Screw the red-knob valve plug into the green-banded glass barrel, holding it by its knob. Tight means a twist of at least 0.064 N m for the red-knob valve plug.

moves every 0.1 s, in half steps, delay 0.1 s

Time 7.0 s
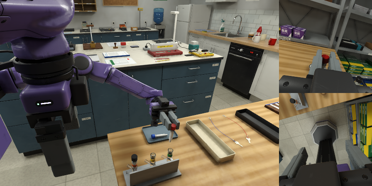C528 R469557300500600500525500403094e459505217 L529590353521494402402497480019e442555399

L496504474
hold
hold
L500500500
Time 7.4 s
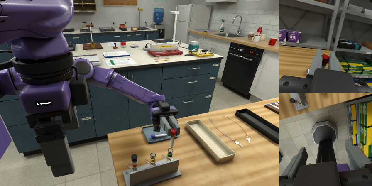C528 R469557300500600500525500403094e459505217 L528591348516491402401501483019e444559396

hold
L500500500500500502507
L498506500499500502500
L498514500499500504500
L498522500
L498528499
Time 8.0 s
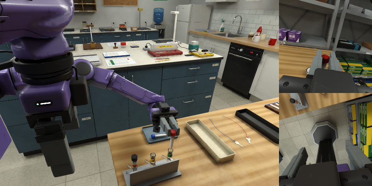C528 R469557300500600500525500403094e459505217 L528593349517491402401499483019e444560395

L500530498
L500530498
L500530500
L500530500
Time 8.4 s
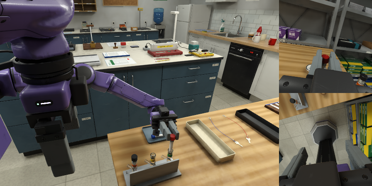C528 R469557300500600500525500403094e459505217 L528597348517491402401498484019e445564394

L500528500511500501500
L500528498521500503500
L500526498530500505500
L500526500534500506500e506450499
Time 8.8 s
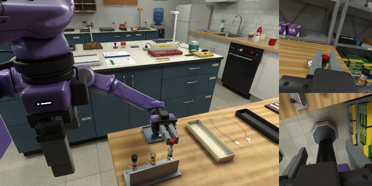C528 R469557300500600500525500403094e459505217 L528602348517499401401499483019e445564393

L500528500535500508500
L500526500534500506500
L500524500531500507500
L500520500528500505500
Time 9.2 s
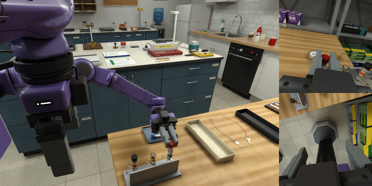C528 R469557300500600500525500403094e459505217 L528606348517515403401499483019e446558393

L500516500
L500510500513500503500
hold
hold
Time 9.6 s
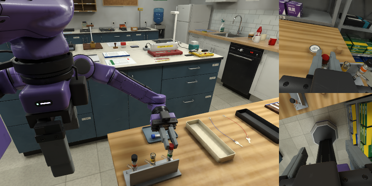C528 R469557300500600500525500403094e459505217 L528608348516526405401498483019e446553392

L500504500
L500504500500500500500
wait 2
L500504500500500500512
L500504500507500502500
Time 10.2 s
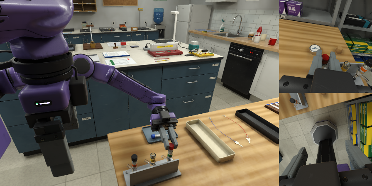C528 R469557300500600500525500403094e459505217 L528608348516526405401499483019e446553392

L501506498535500508500
L501502496569500512500
L500504498599500516500
L497504503615492523500e502352370
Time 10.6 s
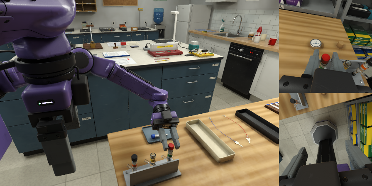C528 R469557301500600500525500403094e459505217 L528609347514552416401498483031e447540387

L500502508613468529500
L501500514601438532500
L504500516584412532500e478424357
L501500514569396536500e484464387
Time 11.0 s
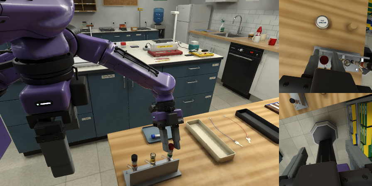C528 R469557300500600500525500403094e459505217 L528610348515591461410497457031e445522363

L501500510555388540500e502506425
L499500504546384544500e518540456
L499502502531380540500e524552490
L500502502518374531500e522550515
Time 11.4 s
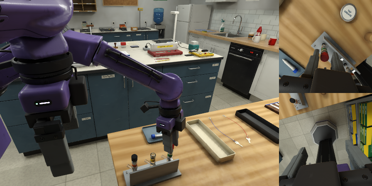C528 R469557300500600500525500403094e459505217 L528610349506600494452498412031e446524354

L499500502508370516500e516532529
L499500502504368507500
L499498502500366502500e504506516
L500500500500366500500e502502510
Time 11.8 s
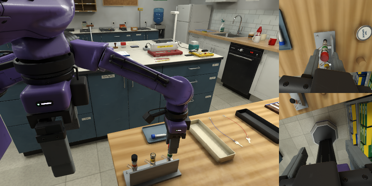C528 R469557300500600500525500403094e459505217 L528610350500600500513500401031e448528357

L500500500500366500500
L500500500500368500500e500500502
L500500500500368500500
L500500500500368500500e500502500
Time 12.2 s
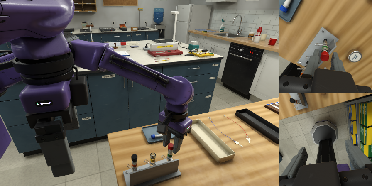C528 R469557300500600500525500403094e459505217 L528610350500600500576500435031e448528357

L500500500500366500500e498500499
L500500498500366500500e499500504
L500500500500368498500
L500500500500370500500
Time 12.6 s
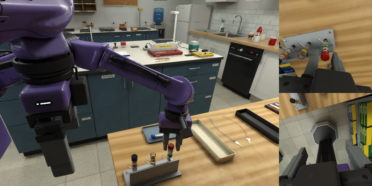C528 R469557300500600500525500403094e459505217 L528610350500600500600500502031e448529357

L500498500500380500500
L500498500500398500500
L500498498500430500500
L500500500
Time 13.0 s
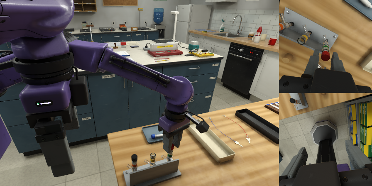C528 R469557300500600500525500403094e459505217 L528610349500600500576500565031e448528354

hold
hold
hold
hold
L500500500500500500494
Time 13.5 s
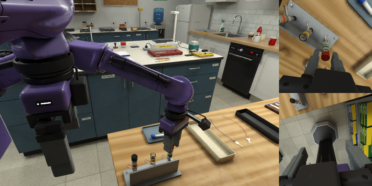C528 R469557300500600500525500403094e459505217 L528610350500600500572500570031e448529354

hold
L500500500500500500494
hold
L500498500500500500494
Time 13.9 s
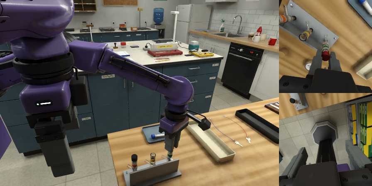C528 R469557300500600500525500403094e459505217 L528610350500600500572500570020e448529354

hold
L498500500500524500494
L498500500500568500500
L497500503500610500500e501496527
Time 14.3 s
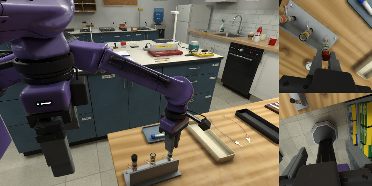C528 R469557300500600500525500403094e459505217 L528610350500600500573500568019e448529354

L497500503500634500500
L499500502500644500500
L499500502500648500500
L499500502500648500500
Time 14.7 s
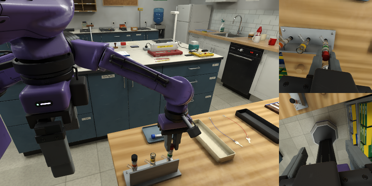C528 R469557300500600500525500403094e459505217 L527610350500600500600500500019e448528359

L500500502500648500500
L500500502500648500500
L500500502500648500500
L500500502500648500500
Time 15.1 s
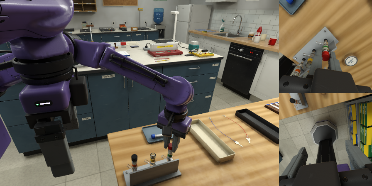C528 R469557300500600500525500403094e459505217 L527610350500600500575500434019e449529362

L502500501500650500500e502514532
R500500500 L502500501500650500500
L502500501500650500500
L502500500500648500500
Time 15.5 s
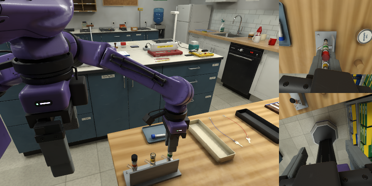C528 R469557300500600500525500403094e459505217 L527610350500600500503500400019e449530367

L502500500500648500500
L502500500500648500500
L501500498500648500500e502522526
L501500498500648500500
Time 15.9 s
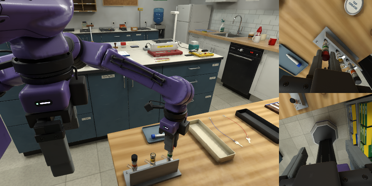C528 R469557300500600500525500403094e459505217 L527610350500600500429500429019e449533371

L501500498500648500500
L500500498500650500500
L500500498500650500500
L499500496500650500500
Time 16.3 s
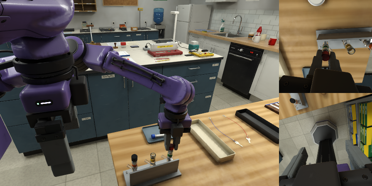C528 R469557300500600500525500403094e459505217 L528610350500600500400500503019e449536375

L499500496500648500500e503528520
L497500497500648500500
L497500497500648500500
L497500497500650502500
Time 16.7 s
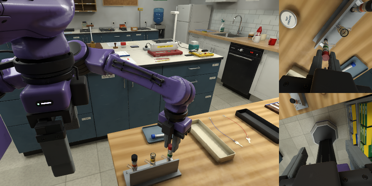C528 R469557300500600500525500403094e459505217 L528610350501600500442500582019e450541379

L498500499500650502500
L498500499500650502500
L496500499500648500500e501524514
L496500499500624500500
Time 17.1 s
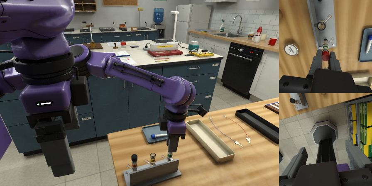C528 R469557300500600500525500403094e459505217 L528610350500600500510500599019e450543379

L496500501500580500500
hold
hold
L496500501500504502500
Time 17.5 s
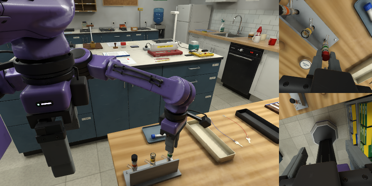C528 R469557300500600500525500403094e459505217 L528610350501600500560500580019e450546381

hold
hold
hold
L496500501500498500510
L496500501500492500507
